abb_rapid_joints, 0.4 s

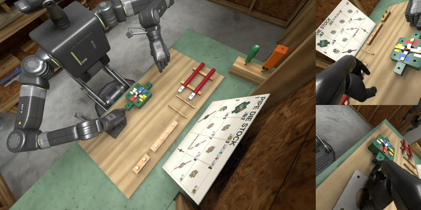R joints 77 54 -65 107 105 -73 -48, 447 -161 8, 0 0 -100, -9 100 0, 26, tips 16 20 106, 16 77 107, 6 43 73, -10 40 65, -21 39 59. L joints 101 60 -72 125 79 -75 37, 463 171 130, 0 0 -100, -87 50 0, 21, tips 15 -22 124, 15 -72 126, 6 -43 74, -10 -40 66, -22 -39 60. Torso joints 166. Base. Camera 819 -164 742, -33 25 -91, 76 64 -10
T_ROB_R: MoveAbsJ [77.1,53.7,-64.8,106.8,105.0,-73.4,-47.7], vmax, fine, tool0;
T_ROB_R: g_MoveTo 25.8;
T_ROB_R: Set_thumb [15.9,19.6,106.1];
T_ROB_R: Set_index [16.0,77.5,107.0];
T_ROB_R: Set_middle [6.3,43.3,73.5];
T_ROB_R: Set_ring [-9.8,40.2,65.1];
T_ROB_R: Set_little [-21.4,39.1,58.6];
T_ROB_L: MoveAbsJ [101.3,59.6,-71.6,124.8,79.4,-75.0,36.7], vmax, fine, tool0;
T_ROB_L: g_MoveTo 20.6;
T_ROB_L: Set_thumb [15.1,-21.9,124.3];
T_ROB_L: Set_index [14.8,-71.6,125.7];
T_ROB_L: Set_middle [6.5,-43.3,74.0];
T_ROB_L: Set_ring [-9.8,-40.2,66.1];
T_ROB_L: Set_little [-21.6,-38.7,59.9];
Set_torso [166.3];
Set_base [0.0,0.0,0.0];

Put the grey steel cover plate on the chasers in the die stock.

T_ROB_R: MoveAbsJ [77.2,53.5,-64.9,106.8,104.8,-73.3,-47.6], vmax, fine, tool0;
T_ROB_R: g_MoveTo 20.8;
T_ROB_R: Set_thumb [16.9,23.6,106.1];
T_ROB_R: Set_index [17.1,70.8,107.6];
T_ROB_R: Set_middle [6.3,43.4,73.6];
T_ROB_R: Set_ring [-9.8,40.1,65.8];
T_ROB_R: Set_little [-21.5,38.9,60.0];
T_ROB_L: g_MoveTo 20.8;
T_ROB_L: Set_thumb [15.3,-21.6,124.3];
T_ROB_L: Set_index [14.8,-71.4,125.7];
T_ROB_L: Set_middle [6.4,-44.1,74.2];
T_ROB_L: Set_ring [-9.9,-40.3,65.8];
T_ROB_L: Set_little [-21.4,-38.7,60.0];
Set_base [0.0,-0.1,0.0];
